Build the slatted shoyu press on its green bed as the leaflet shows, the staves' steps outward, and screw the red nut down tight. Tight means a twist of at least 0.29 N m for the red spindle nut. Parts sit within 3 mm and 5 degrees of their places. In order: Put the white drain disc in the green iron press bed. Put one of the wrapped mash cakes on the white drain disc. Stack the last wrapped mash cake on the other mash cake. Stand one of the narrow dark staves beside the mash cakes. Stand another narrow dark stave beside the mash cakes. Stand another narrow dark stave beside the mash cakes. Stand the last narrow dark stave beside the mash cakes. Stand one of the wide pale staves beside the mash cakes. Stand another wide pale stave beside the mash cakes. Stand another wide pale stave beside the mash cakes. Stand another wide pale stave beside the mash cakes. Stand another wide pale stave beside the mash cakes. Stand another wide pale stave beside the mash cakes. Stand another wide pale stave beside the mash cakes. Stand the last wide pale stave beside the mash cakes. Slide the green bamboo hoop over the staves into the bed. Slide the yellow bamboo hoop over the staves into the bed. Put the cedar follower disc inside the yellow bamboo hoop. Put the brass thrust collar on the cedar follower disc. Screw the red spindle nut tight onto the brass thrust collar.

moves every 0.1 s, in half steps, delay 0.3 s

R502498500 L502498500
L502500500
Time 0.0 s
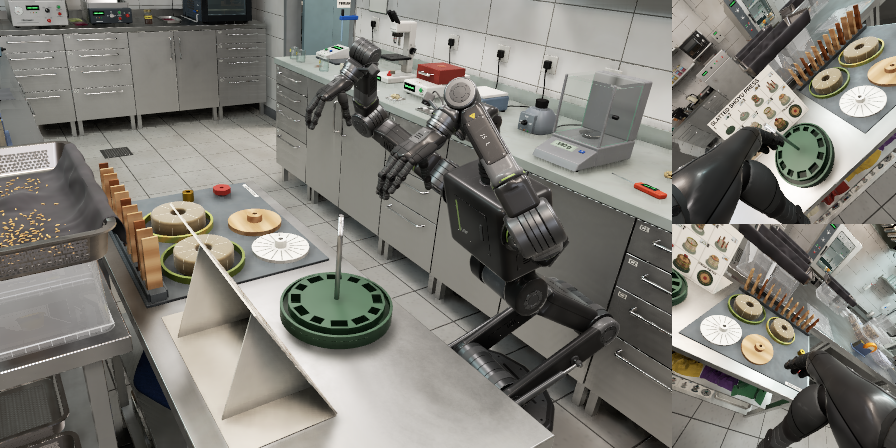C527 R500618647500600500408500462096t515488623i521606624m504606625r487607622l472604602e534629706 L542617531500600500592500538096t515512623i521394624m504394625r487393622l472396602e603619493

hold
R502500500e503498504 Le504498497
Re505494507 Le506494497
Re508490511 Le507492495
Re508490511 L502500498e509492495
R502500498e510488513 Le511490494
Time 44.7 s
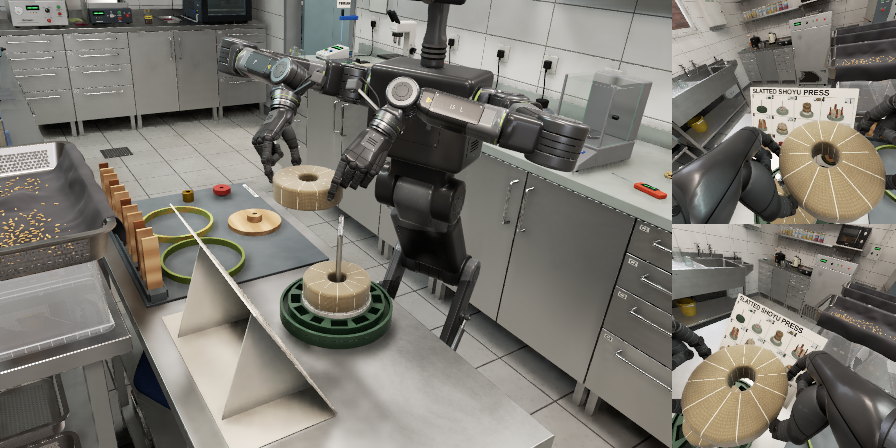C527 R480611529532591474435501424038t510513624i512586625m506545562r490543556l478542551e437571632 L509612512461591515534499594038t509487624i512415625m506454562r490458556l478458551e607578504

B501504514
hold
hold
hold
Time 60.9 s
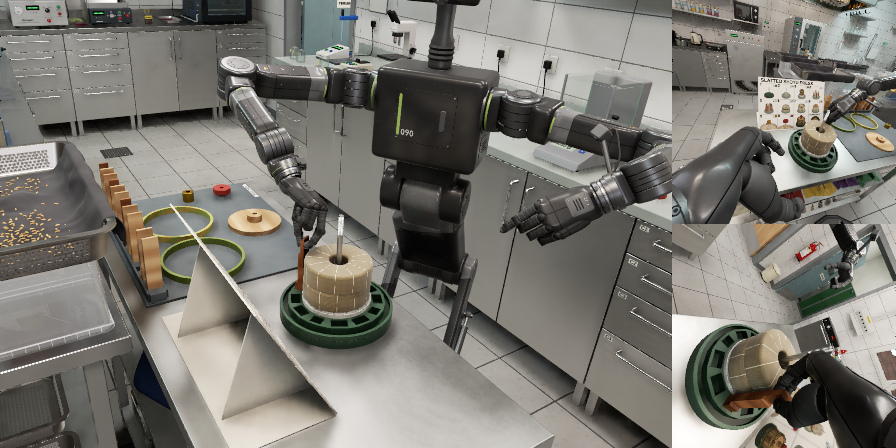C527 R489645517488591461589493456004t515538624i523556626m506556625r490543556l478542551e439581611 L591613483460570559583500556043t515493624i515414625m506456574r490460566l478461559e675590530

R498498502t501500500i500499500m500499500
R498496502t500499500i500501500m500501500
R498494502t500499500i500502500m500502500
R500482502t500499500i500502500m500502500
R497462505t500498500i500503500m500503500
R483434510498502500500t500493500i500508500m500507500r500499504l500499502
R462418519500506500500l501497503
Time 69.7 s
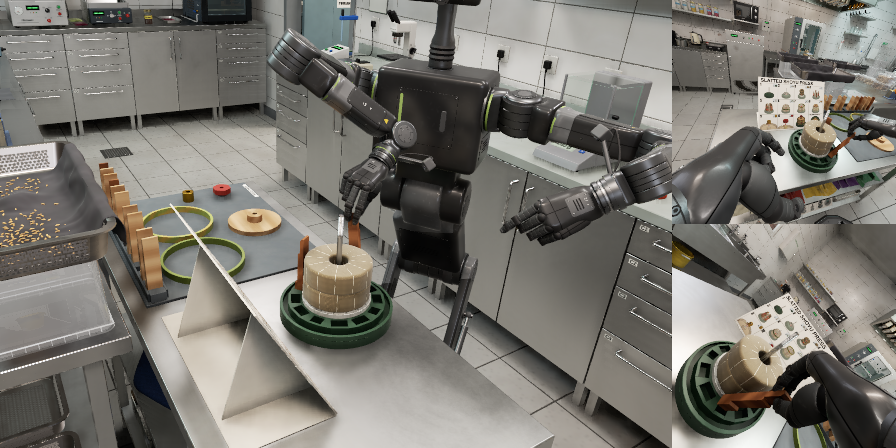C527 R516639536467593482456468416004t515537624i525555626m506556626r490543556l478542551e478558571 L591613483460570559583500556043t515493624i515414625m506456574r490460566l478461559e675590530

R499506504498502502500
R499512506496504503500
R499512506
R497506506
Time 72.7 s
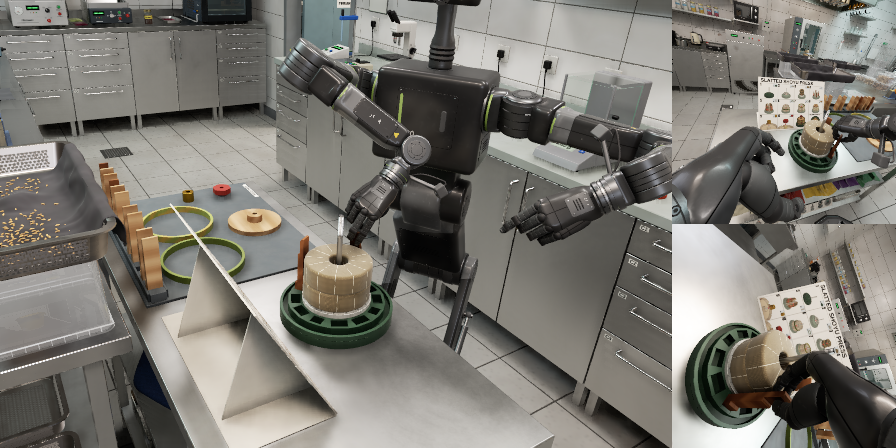C527 R518645526458590513457493410007t515535625i525556626m507557626r490543556l478542551e485562566 L591613483460570559583500556043t515493624i515414625m506456574r490460566l478461559e675590530

R466418517497512494500t500494500i499507500l500499503e469450541
R428438534495526491500t500496500m500504500r500497504l501498506e441460555
R394474549490540487500r500499505l501499503e416484566
R373500558488548486500r500499505l500500503e403504574
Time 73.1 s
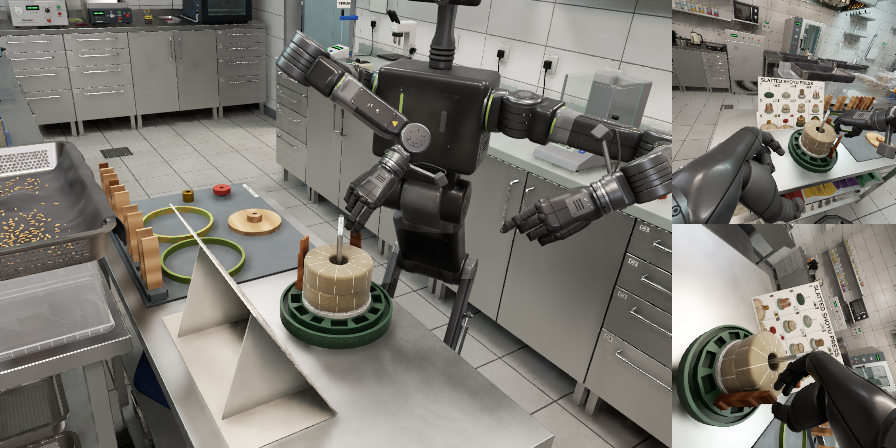C527 R516636527460590514454493411018t515530625i525563626m507563626r490542558l478541552e483558569 L591613483460570559583500556043t515493624i515414625m506456574r490460566l478461559e675590530

R370504556486548486500r500500504l500500502e407510584
R372502556486548486500e414512591
R375504558484548488500e419518598
R375502560484548490500r500500501l501500501e427520603
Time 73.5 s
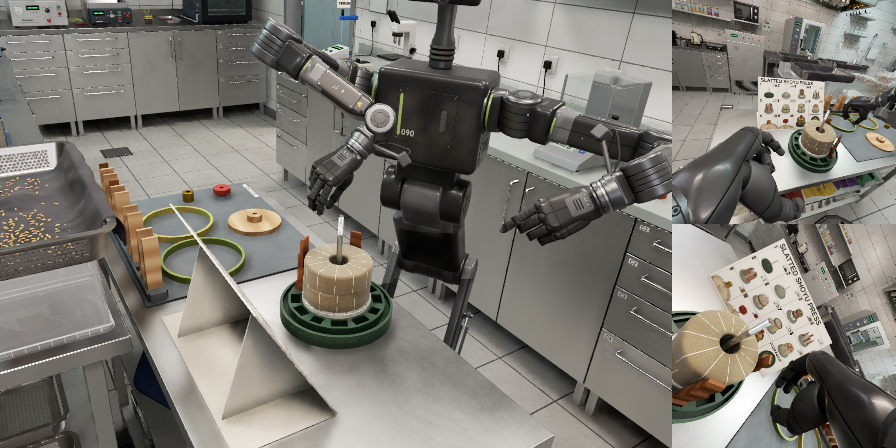C527 R496632536473595517432493427023t515528625i524566626m507566626r490540564l478540557e467554582 L591613483460570559583500556043t515493624i515414625m506456574r490460566l478461559e675590530

R375506560483548492500e436526606
R375506560483548492500e446528608
R373506560481548495500l500499501e454532609
R373504560481548497500e464534606
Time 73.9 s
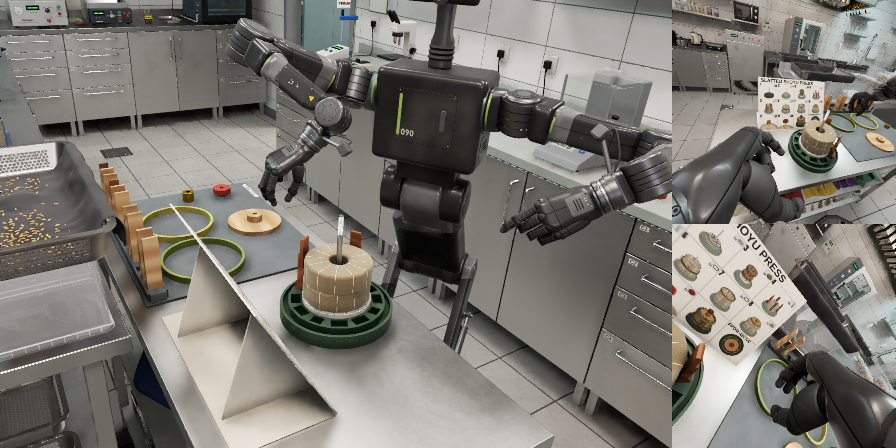C527 R470633546486598513411494455023t515528625i524566626m507565626r490540566l479540559e449557601 L591613483460570559583500556043t515493624i515414625m506456574r490460566l478461559e675590530

R377504559482548498500e470548601
R377506561480548501500e477558596
R377506561480548503500e486552587
R377504559480548503500e494538575
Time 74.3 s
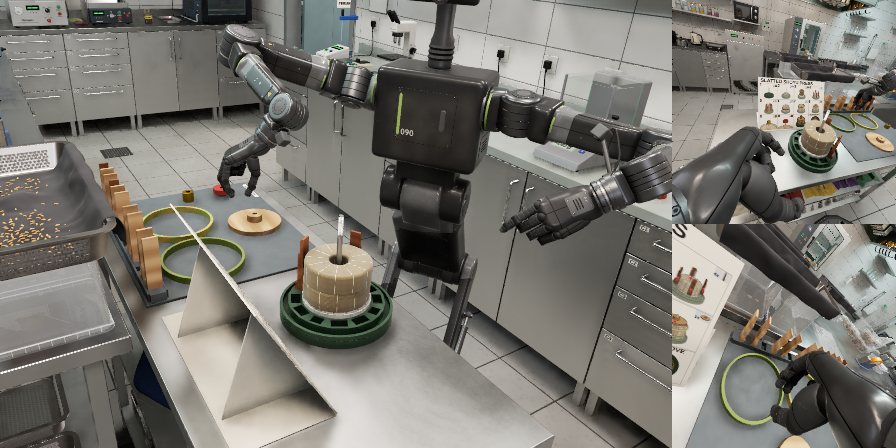C527 R445634557494600503401494488023t515528625i524566626m507565626r490540566l479539560e439563623 L591613483460570559583500556043t515493624i515414625m506456574r490460566l478461559e675590530

R377506559480548505500e499538563
R381506557481548507500e501536548
R381506557483548508500 Le500498500
R381504557483548510500
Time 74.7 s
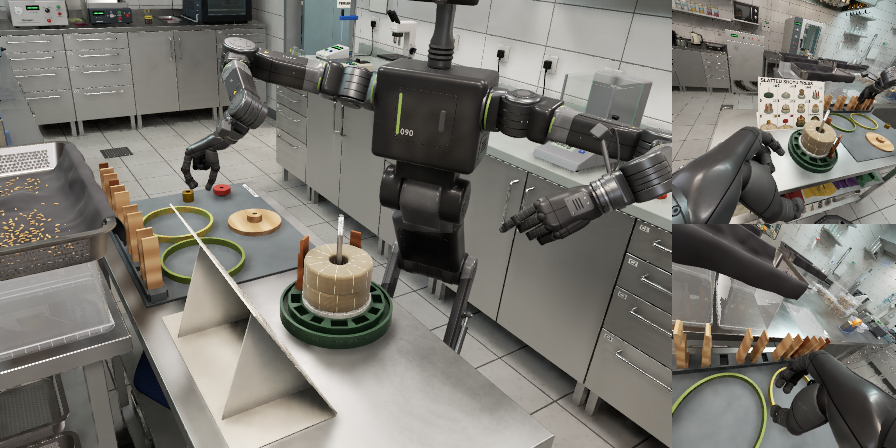C527 R420635568493599491403495522023t515528625i524566626m507565626r490540566l478539560e436573641 L591613483460570559583500556043t515493624i515414625m506456574r490460566l478461559e675590530

R381504557484548512500
R381508557484548512500
R381506557484548514500
R380506555486548516500
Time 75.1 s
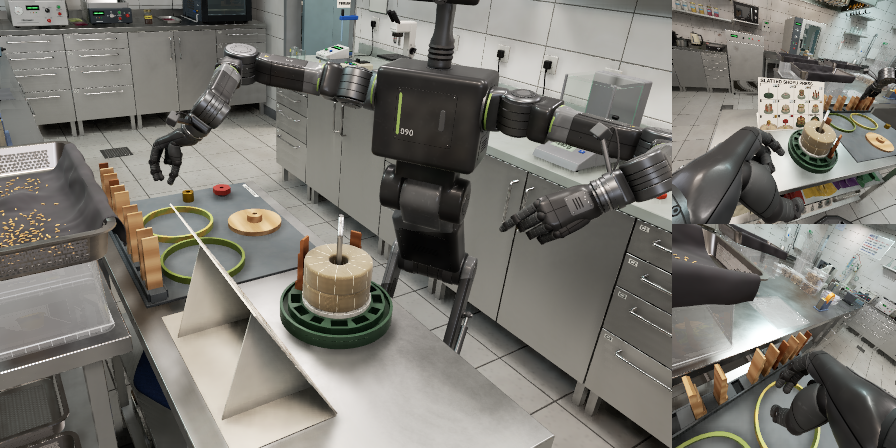C527 R395637578483597483416495554023t515528625i524566626m507565626r490540566l478539560e436579650 L591612483460571559583500556043t515493624i515414625m506456574r490460566l478461559e675590530

R388508550488546516500
R416524536492534513500
R448544521495522509500
R477550509
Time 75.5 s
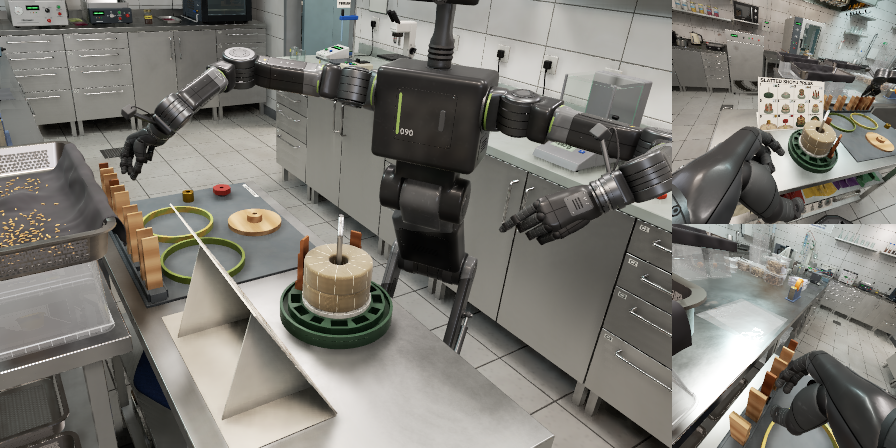C527 R369639590469593481439495579023t515528625i524566626m507565626r490540566l478539560e435581649 L590613484460571559583500556043t515493624i515414625m506456574r490460566l478461559e675590530

R494540503
R502520500498500502500
hold
R502498500
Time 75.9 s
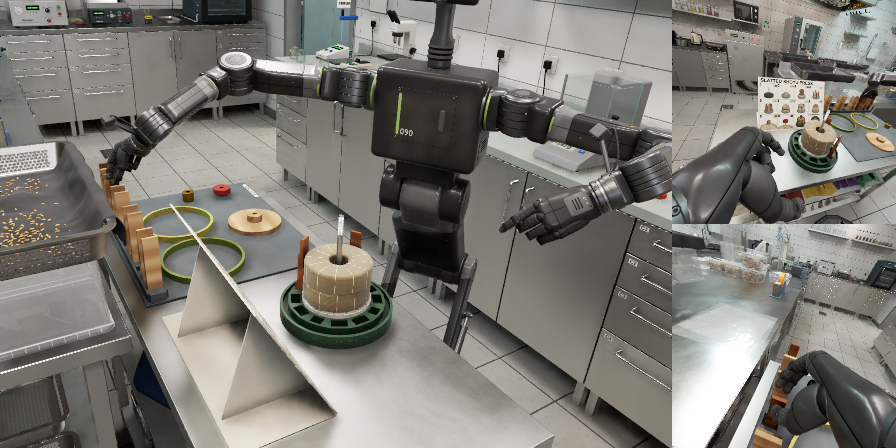C527 R359647594462591483451496587023t515528625i524566626m507565626r490540566l478539560e435584642 L590613483460571559583500556043t515493624i515414625m506456574r490460566l478461559e675590530

hold
hold
hold
hold
R504498499
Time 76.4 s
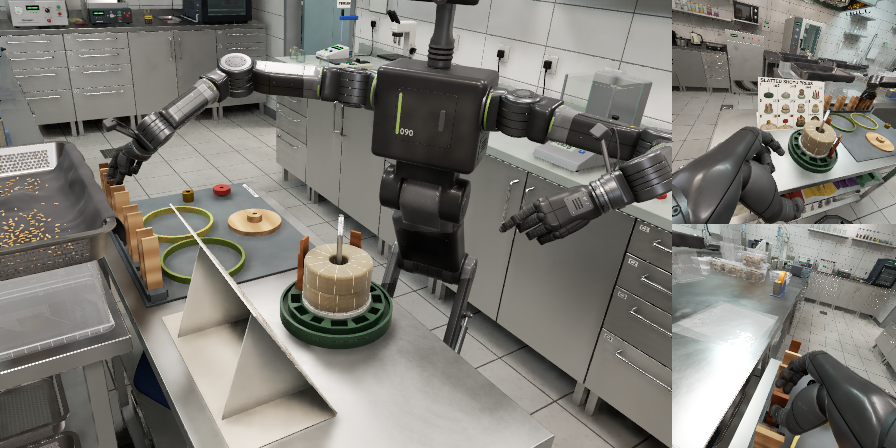C527 R359649593461590482451496587023t515528625i524566626m507565626r490540566l478539560e435585641 L590613483460571559583500556043t515493624i515414625m506456574r490460566l478461559e675590530

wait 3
Rt500506500i500494500m500494500
hold
Rt500506500i500493500m500494500
Rt500505500i500493500m499493500
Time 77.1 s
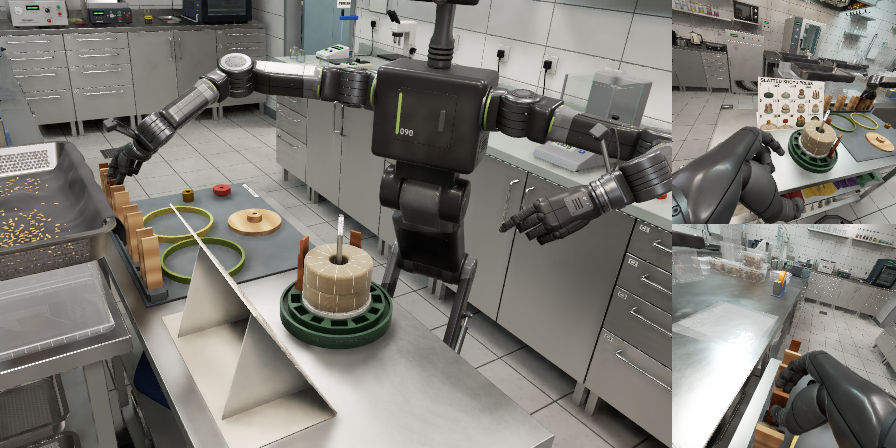C527 R359649593461590482451496587023t515528625i524566626m507565626r490540566l478539560e435585641 L590613483460571559583500556043t515493624i515414625m506456574r490460566l478461559e675590530

Rt500505500i500493500m500494500
Rt500503500i500493499m500493499
R502488500t501509497i499496498m500496497r500500499l500500499
R502472500t502518493i498494496m499494495r500500497l501500498
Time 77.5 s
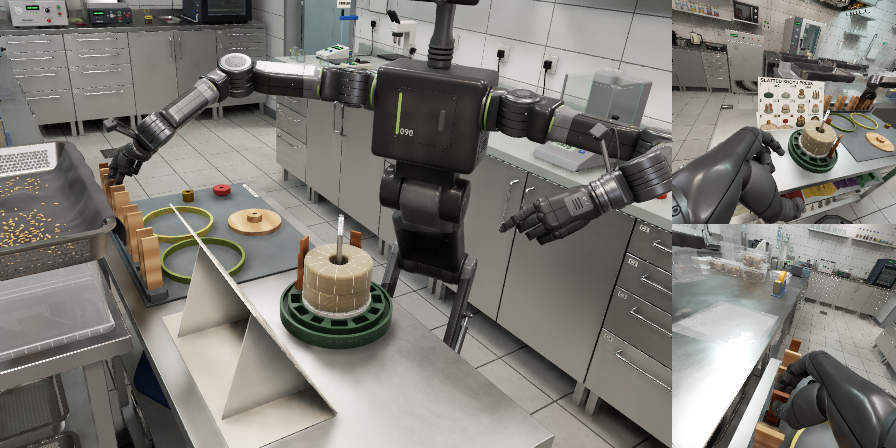C527 R359649593461590482451496587008t515535625i524558626m507558626r490540566l478539560e435585641 L590613483460571559583500556043t515493624i515414625m506456574r490460566l478461559e675590530

R513450506t503525490i497491496m499491495l501501497
R533430520t502522491m499490495r500500497
R563428518500492498500i497488496m499489495r500500497l501500497
R594448497499480496500r500500497l500500498
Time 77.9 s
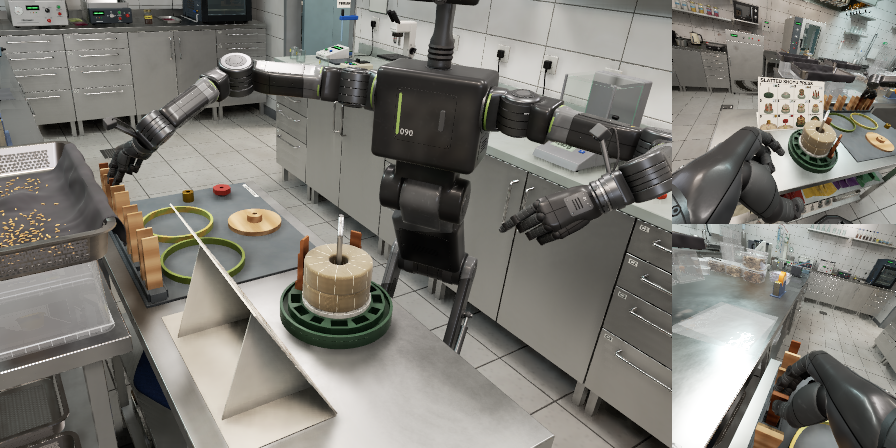C527 R359647593461590482451496587005t515536625i524555626m507556625r490540565l479539559e435584642 L590613483460571559583500556043t515493624i515414625m506456574r490460566l478461559e675590530

R610474463499470496500i498488495r500500497l500500498
R608490431499462494500r500501497l500501498
R601498409501456492500
R597500402501454492500r500501498l500501498e497484476
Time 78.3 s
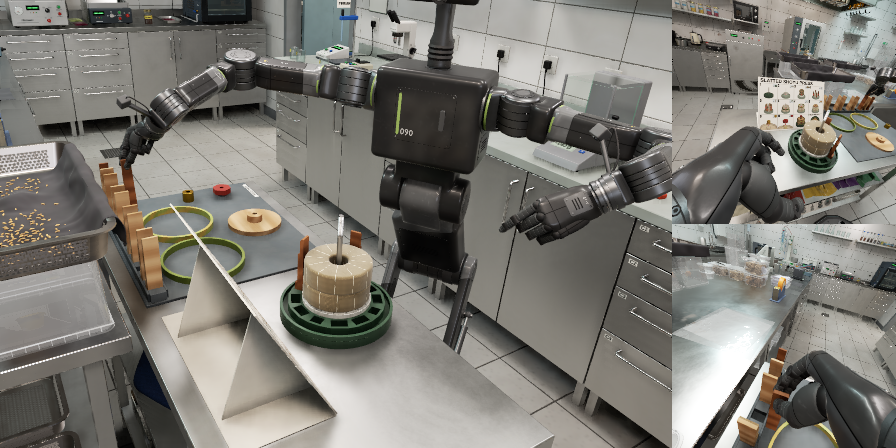C527 R371635595463591480446497584004t515537624i523556626m507556626r490540561l479539555e436583654 L590613483460571559583500556043t515493624i515414625m506456574r490460566l478461559e675590530

R597498402501454492500
R596496406499456492500
R596498406501456492500t503521492i497490496r500501499l500501499
R594498408501456492500
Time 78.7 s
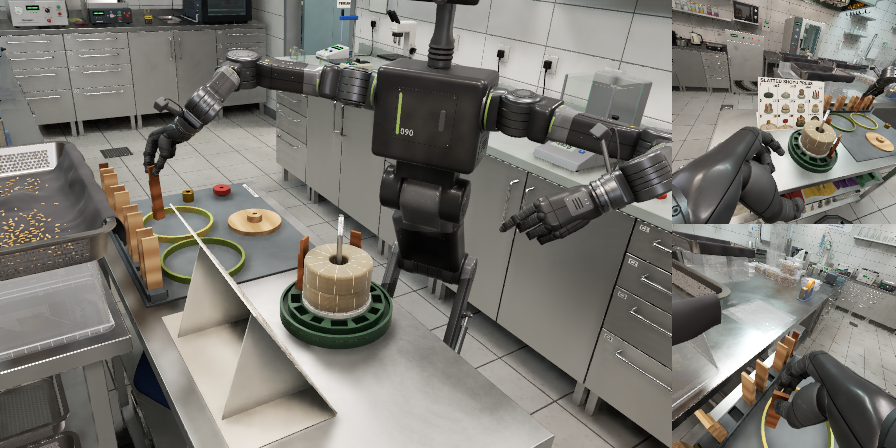C527 R392634579474592471424499565004t515537624i524555626m507556626r490541558l479541553e436582654 L591613483460571559583500556043t515493624i515414625m506456574r490460566l478461559e675590530

R596496406503456492500e496480440
R596496406503456492500r499501499e499476434
R594496404503456492500e502476427
R594498404503456494500e504484427
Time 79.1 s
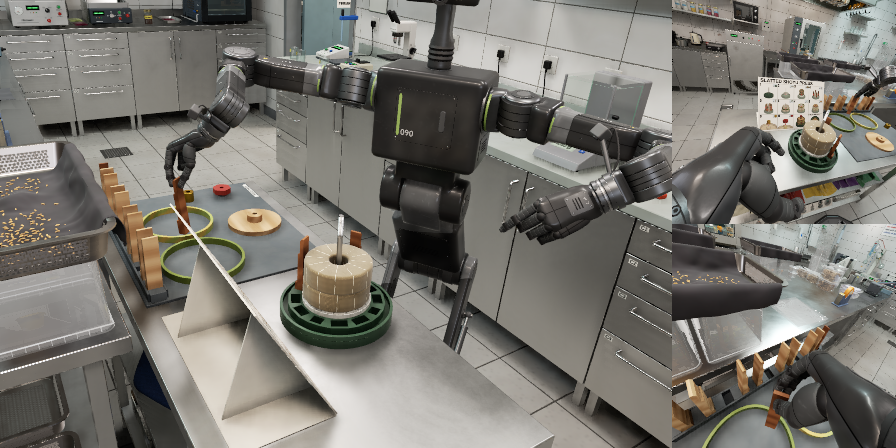C527 R412633560488593466408503539004t515537624i524555626m507556626r490542557l478542551e435579645 L591613483460571559583500556043t515493624i515414625m506456574r490460566l478461559e675590530

R594496406503456494500e509486420
R594498408503456494500e513482421
R594494404503456494500
R594496404503456495500
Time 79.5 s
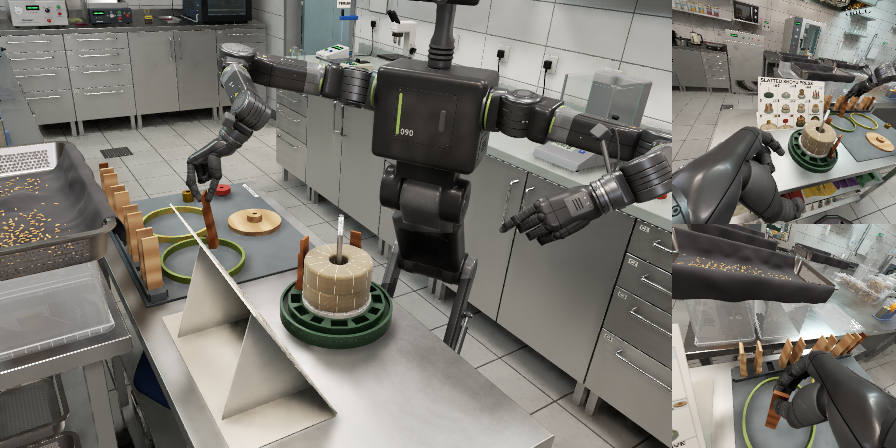C527 R432633541503595468401507510004t515537624i524555626m507556625r490542556l478542551e436575630 L591613483460571559583500556043t515493624i515414625m506456574r490460566l478461559e675590530

R591498401505454495500
R587498397505454495500e536496408
R576496391505452495500e544496407
R563496382505448495500e551504404
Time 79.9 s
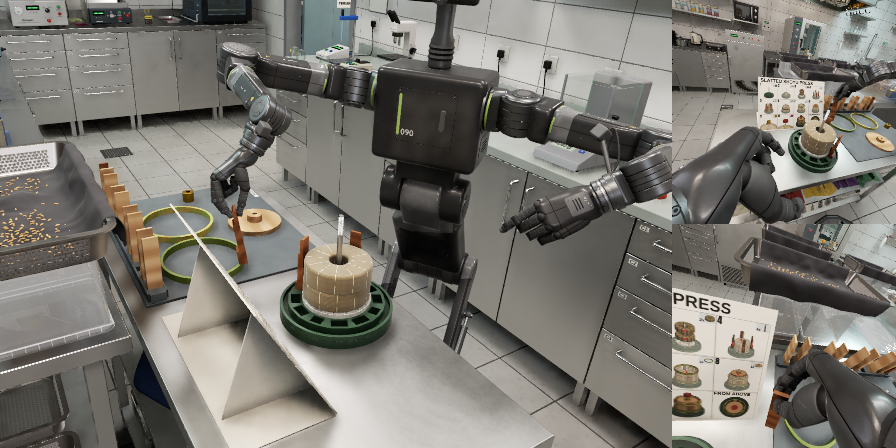C527 R452633522516595474403511480004t515537624i524555626m507556625r489542556l478542551e440572613 L591613483460571559583500556043t515493624i515414625m506456574r490460566l478461559e675590530

R556496379508446497500
R562496380508448497500
R576496391506450499500
R591496399506452499500
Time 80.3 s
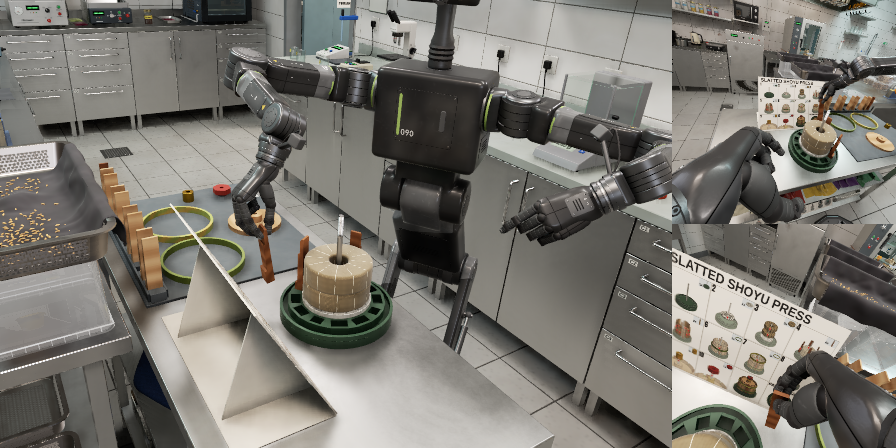C527 R469633500526596486415516449004t515537624i524555626m507556625r489542556l478542551e449572594 L591613483460570559583500556043t515493624i515414625m506456574r490460566l478461559e675590530

R595502430504458501500e588518423
R593512473504468501500
R570522507502480500500
R537530521
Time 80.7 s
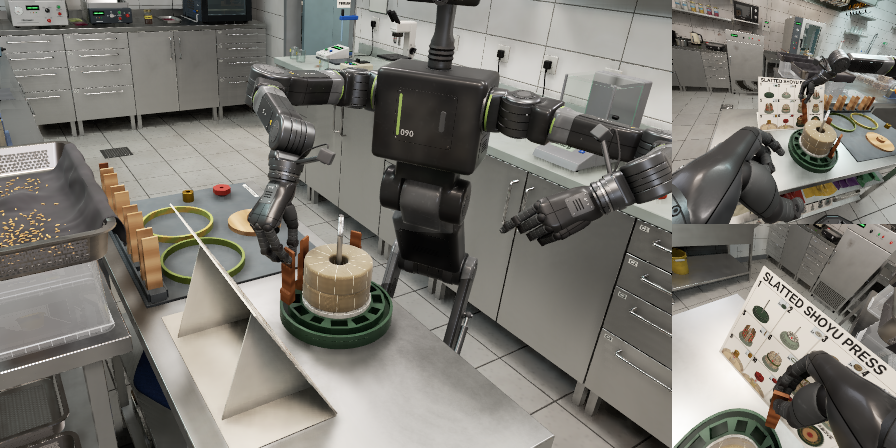C527 R485633478530595503439521424004t515537624i524555626m507556625r489542556l478542551e466578573 L591613483460570559583500556043t515493624i515414625m506456574r490460566l478461559e675590530

R511526519
hold
R499502504
hold
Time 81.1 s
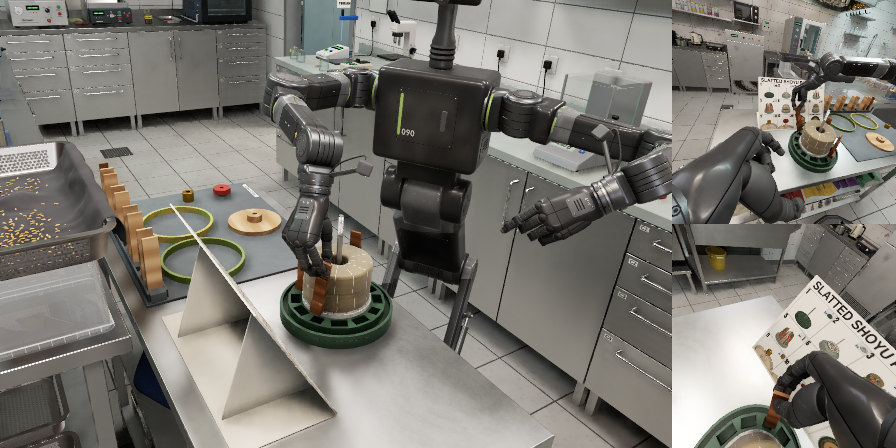C527 R501637476529595510452523415004t515537624i524555626m507556625r489542556l478542551e472580568 L591613483460570559583500556043t515493624i515414625m506456574r490460566l478461559e675590530

hold
hold
hold
hold
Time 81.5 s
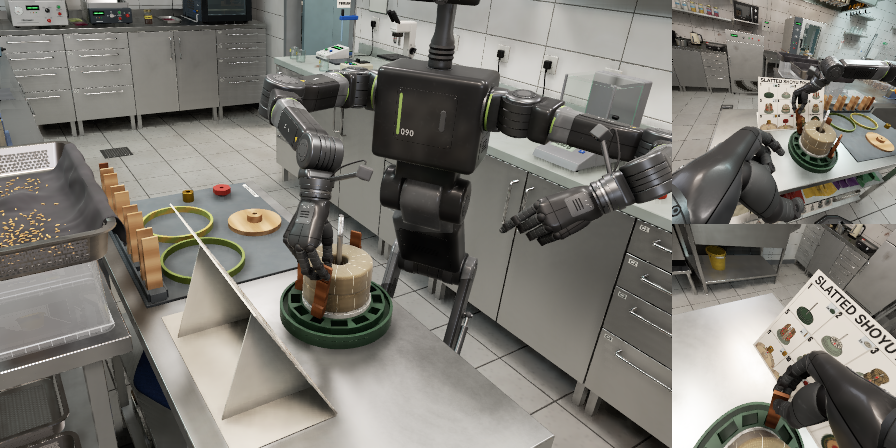C527 R501639477529595509452523415004t515537624i524555626m507556625r489542556l478542551e472581569 L591613483460570559583500556043t515493624i515414625m506456574r490460566l478461559e675590530

hold
R499498504
R497498505
R497496505
hold
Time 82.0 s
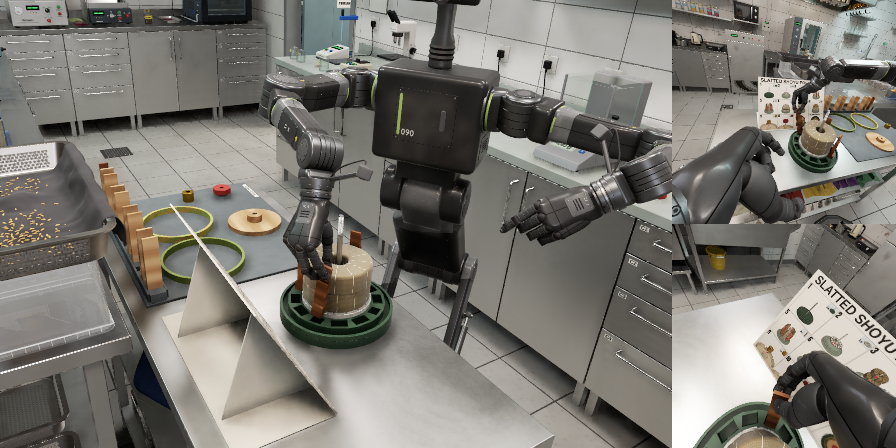C527 R501639477529595509452523415004t515537624i524555626m507556625r489542556l478542551e472581569 L591613483460570559583500556043t515493624i515414625m506456574r490460566l478461559e675590530

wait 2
R501506506498500502500
R501512508499502504500
R499514508
R499508504
